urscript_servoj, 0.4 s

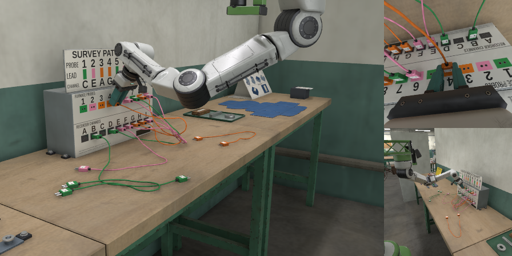R joints -50 58 61 84 -41 -78 -18, 984 96 188, 57 1 -82, -1 100 0, 24. Torso joints 531. Base. Camera -15 1195 449, 50 -83 -24, -86 -52 2
servoj([-0.8676, 1.0059, 1.0560, 1.4609, -0.7183, -1.3611, -0.3080])
rq_move(191)
set_torso([0.531])
set_base([0.000, 0.000, 0.0000])

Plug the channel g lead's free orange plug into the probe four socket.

servoj([-0.8215, 1.0243, 1.0345, 1.3791, -0.7188, -1.3246, -0.2847])
rq_move(218)
set_base([0.000, 0.000, 0.0001])
